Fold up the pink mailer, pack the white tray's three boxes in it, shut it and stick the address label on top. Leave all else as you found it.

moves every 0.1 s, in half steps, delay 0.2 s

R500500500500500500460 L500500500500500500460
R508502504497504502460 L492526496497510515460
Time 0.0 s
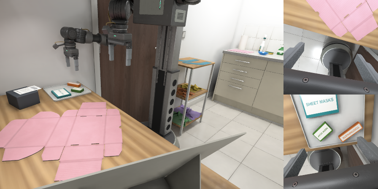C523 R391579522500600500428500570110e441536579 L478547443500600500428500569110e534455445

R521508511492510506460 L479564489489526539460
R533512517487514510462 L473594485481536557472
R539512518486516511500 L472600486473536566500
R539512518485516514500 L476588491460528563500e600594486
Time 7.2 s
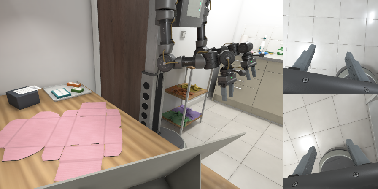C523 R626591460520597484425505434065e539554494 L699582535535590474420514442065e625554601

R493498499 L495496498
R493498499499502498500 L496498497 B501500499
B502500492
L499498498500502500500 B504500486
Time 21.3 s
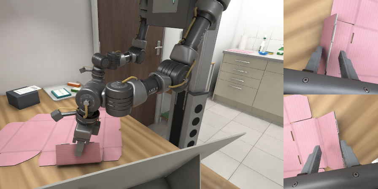C523 R437604462475596486481509598036e494554534 L454604364471596506486490599029e532545397

hold
L500502500502500501500
R501500498497500501479 L502500501502500501480
hold
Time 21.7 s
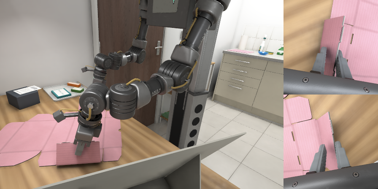C523 R437605463472595484480511597021e494554538 L454605362468594507487489599020e533545398

hold
hold
hold
hold
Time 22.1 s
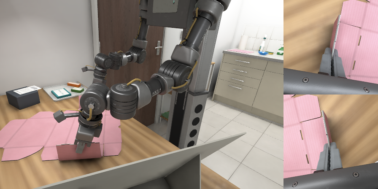C523 R437604463471594483481512597002e495554538 L454605362467594506486488598003e534545398

R491504506503492499500 L510500511500498500500
R482504513503486499500 L523500524500492500500
R470504524501478498500 L540502542500484500500
R464504529500472500500 L549500553500478500500
R459504531500468500500 L554500563500476500500
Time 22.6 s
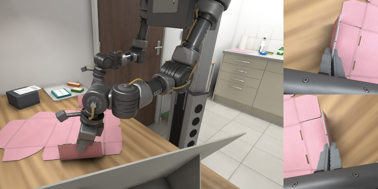C523 R435604464472594482477511597002e497554537 L457605365467594505481489598002e538548403

R458504528500468500500 L554500563503474499500
R465504521500474500500 L544502554503480499500
R473504516502480501533 L533502540503486499532
R481500519504488500500 L524498515499494497500
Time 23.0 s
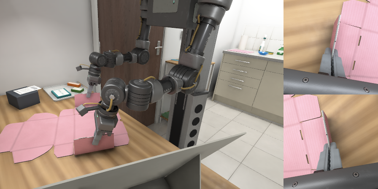C523 R428604470476594477459512591002e501555531 L467605375467594499464489593002e550553416

R483496527506494499540 L519494489499498494540
R477488543509500497540 L520486461498500489540
R470482543512502496540 L515482450499498487540
R455480500513502494538 L473480464499498487536
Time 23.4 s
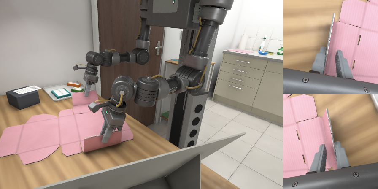C523 R424604474479595477453510588035e500554530 L472604377469595496459490590037e552554418

R442484442510500492500 L420484487500498488500
R435496401508500491500 L384496507503500488500
R439510392505500492500 L377510514505500489500
R458526395504502493500 L390526527503500492500
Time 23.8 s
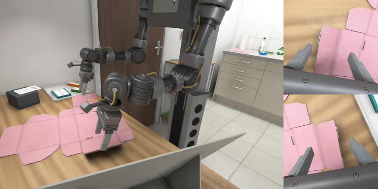C523 R416601471482597484454506589080e486550522 L465601372476597495457494590080e541550409

R483536404503500495500 L412538541502500494500
R504546431503500495500 L444546543502500497500
R511546460 L472546532502500497500
R508534484 L491534518
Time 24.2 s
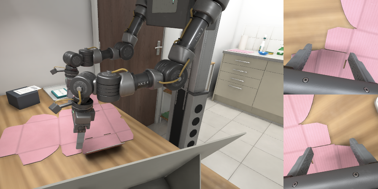C523 R408606452487598488455505589080e472541510 L445606378482598497457495590080e526543402

hold
R501502498
hold
hold
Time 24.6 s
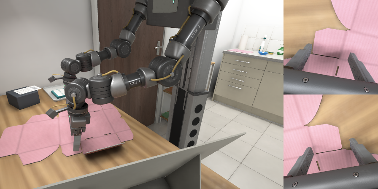C523 R409612449488599488455505589080e471540508 L443612381484599498456495590080e524542401

R505514489500500496500 L504514493502500497500
R509528479503500492500 L508526488504500493500
R509530479 L505530489
R506526487 L502526497
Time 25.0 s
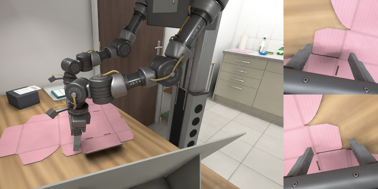C523 R410612448489599488455506589080e470540507 L443612381484599498457494590080e524542401

R509514487 L496514509
R510504485500500500500 L493504519
R509500487 L493500519
R504498491 L494498510
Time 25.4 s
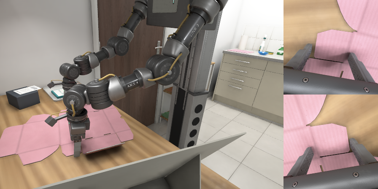C523 R411617444491599489455506589080e468536502 L443617380486599500456494590080e521540400

R504488491 L495488508
R506474490 L495476508
R509462489497498501500 L493464515501502503500
R511458483495498504500 L491458521500502504500
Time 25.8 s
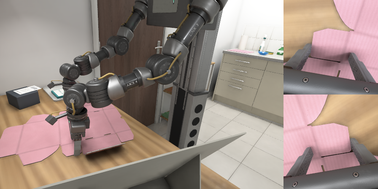C523 R411617444491599490456505590082e468536501 L443617381487599499456495590082e521540400

R512458477494498506500 L488456526499500509500
R509462482493500507463 L491462521498500511463
R491470518494500510500 L508472484495500511500
R467482562495500511500 L530484438494500510500
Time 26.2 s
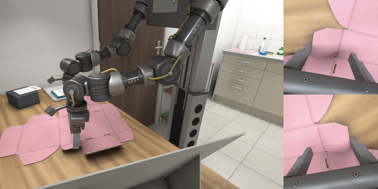C523 R413608442488599489455504589082e472539504 L442608383484599497456496590081e525542403

R450498596496500509500e499528575 L550498404495498508500
R448512600e492518564 L551512402
R459530583 L542530423
R472540551 L526540448
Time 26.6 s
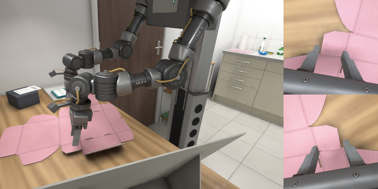C523 R407606453482597487455504589045e472544515 L447606372478597493456497590045e532545399

R487550525 L513550473
R497550505 L502550494
R508534488 L493534515
R513508475 L488508526
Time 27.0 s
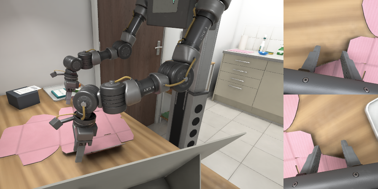C523 R402614462482597486455504589045e471543518 L452614362478597493456496590045e533544394

R517474470 L486474529
R517448470 L485448531
R524440456500500500500 L478440545
R529446443 L471448557
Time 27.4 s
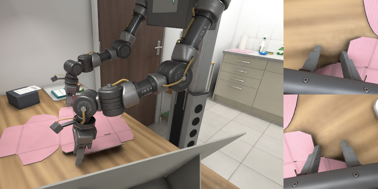C523 R404614459481597487455503589043e471543516 L450614366478597493456497590043e532544396

R534464432 L466466568
R538482427 L462482573
R535502430 L463500569
R535520434 L465518566
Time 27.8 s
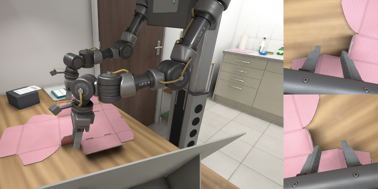C523 R409605449481597487455503589045e473542511 L445605376478597493456497590045e530545402

R528538449 L474538552
R520548461 L481548540
R512550477 L489550524
R507542485 L493544515
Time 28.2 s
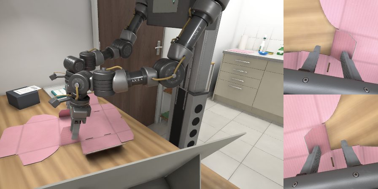C523 R415609438481597487455503589045e472539503 L440608387478597493456497590045e526544405

R503526495 L497526505
R501506503 L501506498
R490474522 L511474479e514504485
R480450546 L525450457
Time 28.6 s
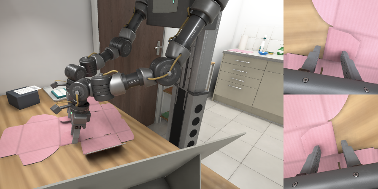C523 R416616435482597487455504589045e472537500 L438615390478597493456496590045e524543405

R479452574501500498500 L551452440501500498500
R494472591502500497505 L572472444502500497505
R532492594 L595492473
R571496581501500498535 L607498511501500498535
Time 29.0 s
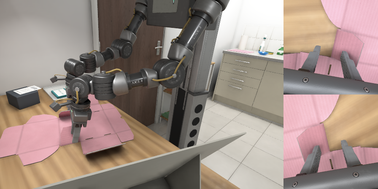C523 R413608444482598487455504589045e475543511 L444608382478597494456496590045e531546402

R606498561499500497500 L611498550503502499500
R620494546499498494500 L606494572506502499500
R623502541 L602500577505500496500
R620510543502500494500 L603510573503500495500
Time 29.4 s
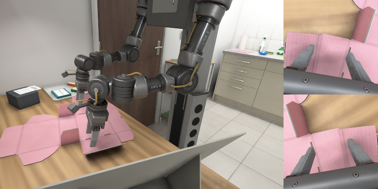C523 R427607458484598487455504589080e490552524 L463607384479598495457495590080e549553413

R608522546502500494500 L599522564503500495500
R596528540502500494500 L589528554503500495500
R564522527 L558522535
R527510513 L525510516
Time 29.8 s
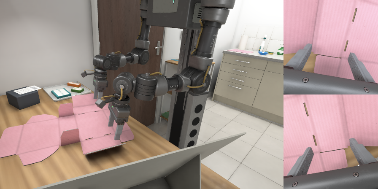C523 R446609464487598487455506589080e501555533 L480609396481598497457494590080e562555422

R503502502501500498500
L498502499501500498500
L498502499
hold
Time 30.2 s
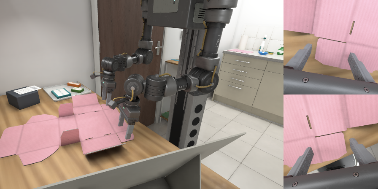C523 R454611468489599488455506589080e506555538 L488611400483599498457494590080e569556425

R502506497501500498500 L502506501501500498500
R502520494503500495500 L500520500503500495500
R501530491 L497530501
R501530491502500497500 L496530502502500497500
